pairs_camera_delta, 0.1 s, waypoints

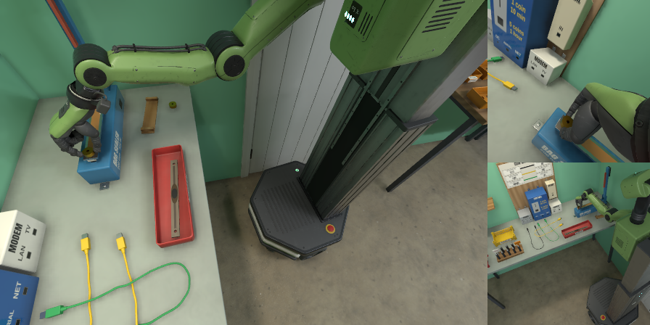R -390 -29 591, -1 60 80, -92 31 -25, 13, tips 15 27 124, 15 66 126, 7 45 63, -10 43 55. Base. Camera 1419, 4 -55 -84

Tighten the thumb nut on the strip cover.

position x=+0 y=+0 z=+0 rotation rx=+3.2 ry=-3.7 rz=-3.4 grip=+6 thumb thumb_x=+0 thumb_y=-4 thumb_z=+0 index index_x=+0 index_y=+4 index_z=+0 middle middle_x=+0 middle_y=+1 middle_z=+4 ring ring_x=+0 ring_y=-2 ring_z=+6 | base forward=+0 left=+0 turn_left=+0.0
